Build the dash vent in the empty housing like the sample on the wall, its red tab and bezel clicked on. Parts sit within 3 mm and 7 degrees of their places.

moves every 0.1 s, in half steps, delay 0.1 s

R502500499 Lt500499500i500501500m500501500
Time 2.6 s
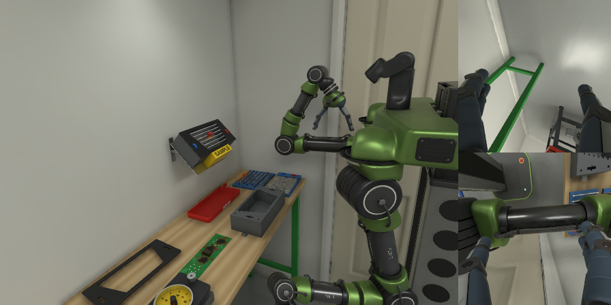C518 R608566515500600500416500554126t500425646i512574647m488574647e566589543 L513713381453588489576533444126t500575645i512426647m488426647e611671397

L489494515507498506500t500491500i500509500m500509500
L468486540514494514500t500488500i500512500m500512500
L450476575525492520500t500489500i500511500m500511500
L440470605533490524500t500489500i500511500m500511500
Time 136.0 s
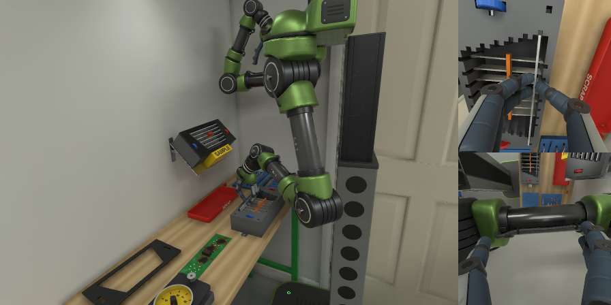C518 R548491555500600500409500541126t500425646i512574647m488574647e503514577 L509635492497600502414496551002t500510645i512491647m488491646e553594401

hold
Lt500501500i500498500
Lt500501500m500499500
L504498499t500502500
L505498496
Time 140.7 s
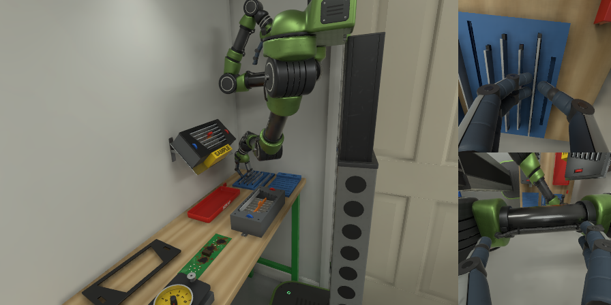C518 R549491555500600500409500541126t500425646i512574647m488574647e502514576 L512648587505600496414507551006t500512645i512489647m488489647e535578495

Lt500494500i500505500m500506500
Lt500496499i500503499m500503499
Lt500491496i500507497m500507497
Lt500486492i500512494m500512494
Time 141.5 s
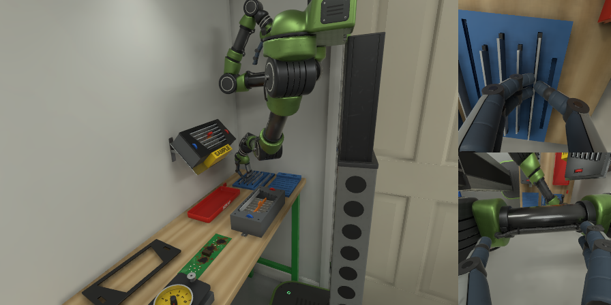C518 R549491555500600500409500541126t500425646i512574647m488574647e502514576 L512649587505600496414507551000t500507645i512493647m488493647e535578495

L497428471503500501500
L494414446504500505500
L495406414507500506500
L495412386505500509500
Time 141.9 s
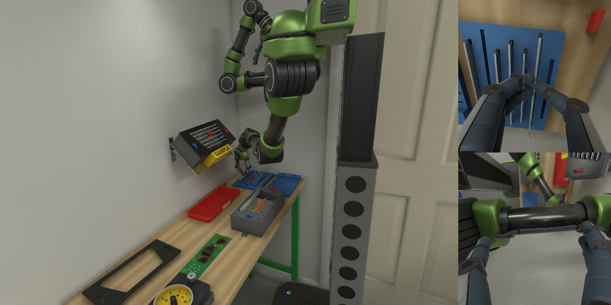C518 R549491555500600500409500541126t500425646i512574647m488574647e502514576 L511638582504600498414504551000t500507645i512493646m488493647e535585486

L501438363
L504468349501500504500
L507490341
L508500338
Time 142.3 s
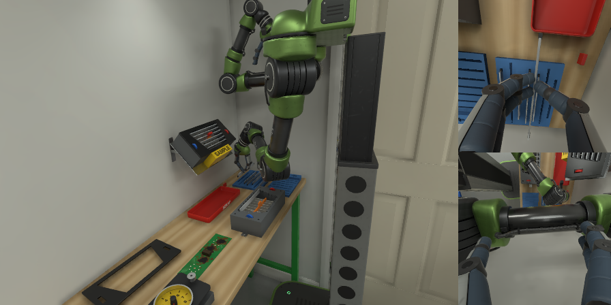C518 R549491555500600500409500541126t500425646i512574647m488574647e503514577 L510628560501600501414500551000t500507645i512493646m488493647e538596464

L510502337
L510502337
L510502337
L508502338
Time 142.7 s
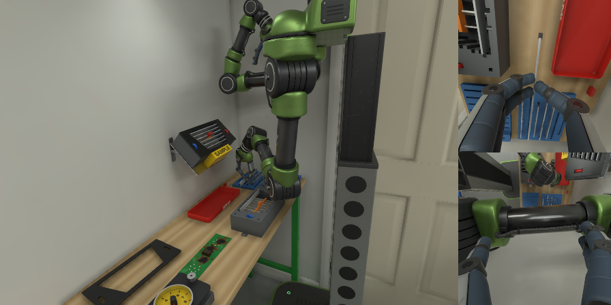C518 R548491555500600500409500541126t500425646i512574647m488574647e503514577 L512628533501600501414500551000t500507645i512493646m488493647e541600439

L509502340
L509502346
L508502364
L507504386
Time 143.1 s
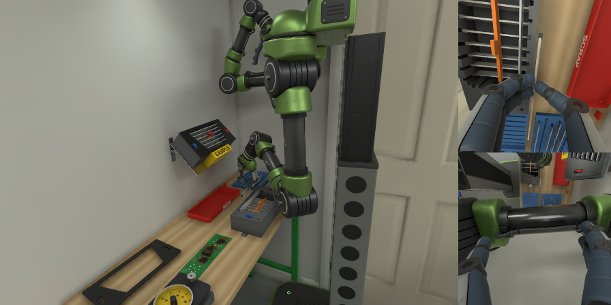C518 R548491555500600500409500541126t500425646i512574647m488574647e503514577 L513629506501600501414500551000t500507645i512493646m488493647e547598413

L504510415
L502516439
L502514465
hold
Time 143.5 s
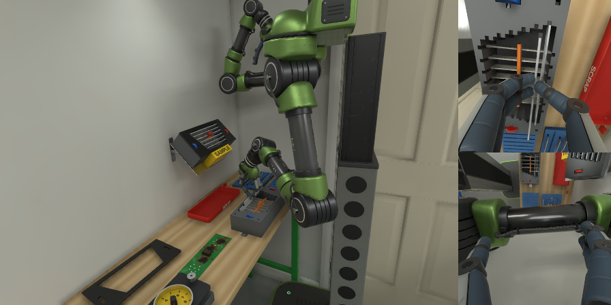C518 R548491555500600500409500541126t500425646i512574647m488574647e503514577 L513630492501600501414500551000t500507645i512493646m488493647e552594401

hold
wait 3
L502500499
hold
L501500502
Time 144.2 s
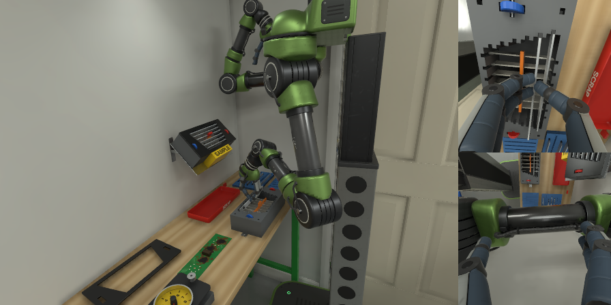C518 R548491555500600500409500541126t500425646i512574647m488574647e503514577 L513631490501600501414500551000t500507645i512493646m488493647e552593400

Lt500487494i500514494m500514494
hold
L502500499
hold
L504502499501500502500
L504504499502500506500
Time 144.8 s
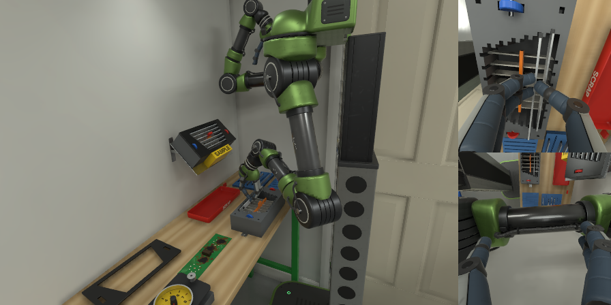C518 R548491555500600500409500541126t500425646i512574647m488574647e503514577 L513631491501600501414500551000t500508645i512493647m488493647e552594401

L504506499503500507500
L504508499
L501510497503498501500
L501510497
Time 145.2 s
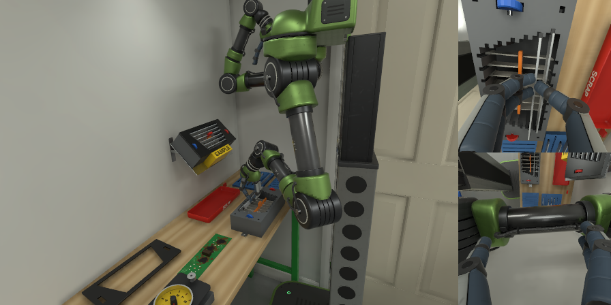C518 R548491555500600500409500541126t500425646i512574647m488574647e503514577 L513633491498600502414497551000t500508645i512493647m488493647e551593398

L502508499
L504504499502500499500
L503504497
hold
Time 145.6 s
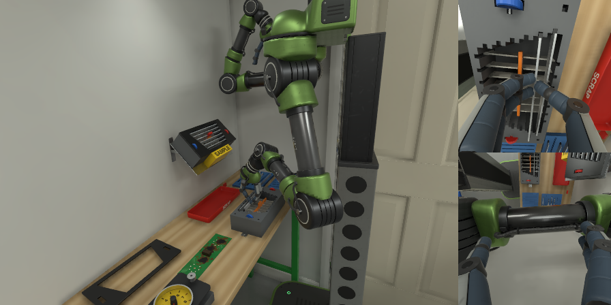C518 R548491555500600500409500541126t500425646i512574647m488574647e503514577 L513634490498600503414497551000t500508645i512493647m488493647e552592398

L500502496
L499502498498500501500
L499502498496500501500
L502502499497502503500
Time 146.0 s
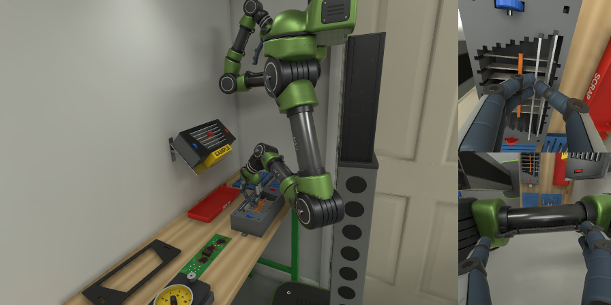C518 R548491555500600500409500541126t500425646i512574647m488574647e503514577 L513634490498600502414497551000t500508645i512493647m488493647e552592398

hold
L503500501498500501500
L503500501
hold
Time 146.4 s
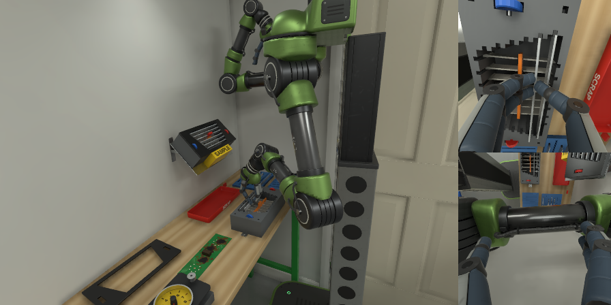C518 R548491555500600500409500541126t500425646i512574647m488574647e503514577 L513635490497600501414497551000t500508645i512493647m488493647e551593398

hold
hold
L502492499
L502486499
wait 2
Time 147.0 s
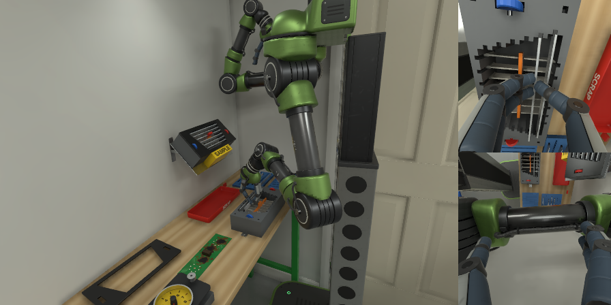C518 R548491555500600500409500541126t500425646i512574647m488574647e503514577 L513634490497600501414497551000t500508645i512493647m488493647e551593399

hold
L502498499
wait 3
L503500501502502499500
L503502501504502499500
L502504499
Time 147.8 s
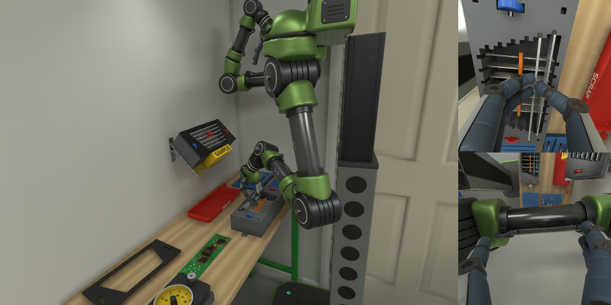C518 R548491555500600500409500541126t500425646i512574647m488574647e503514577 L513633490498600501414497551000t500508645i512493647m488493647e551593398

L504504499504498499500i500514493m500513493
L504504499
L503504497
L501502497
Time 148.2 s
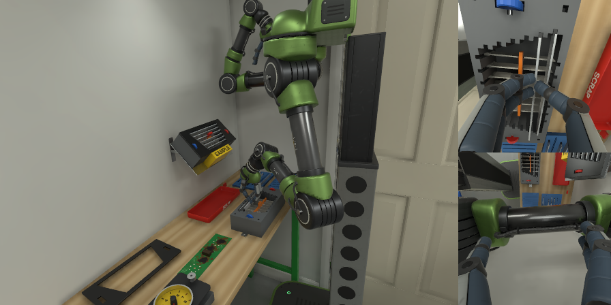C518 R548491555500600500409500541126t500425646i512574647m488574647e503514577 L513634490498600503414497551000t500508645i512494647m488493646e552592397

L499502498498500501500
L499502498496502501500
hold
L502502499497502503500
